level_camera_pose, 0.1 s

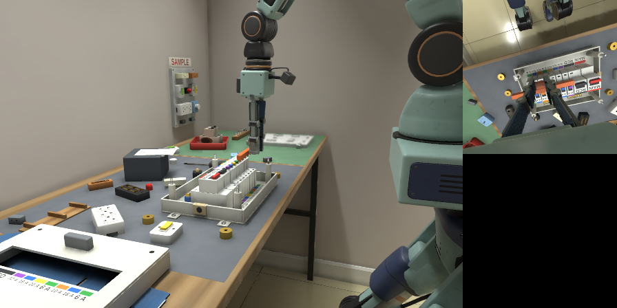R 61 182 858, -2 100 1, -36 0 -93, 23. Base. Camera 1093, 0 23 97, 100 2 0
R515546464498600501464500407023 B500500500

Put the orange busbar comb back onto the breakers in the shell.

R512547459499600500463499407000
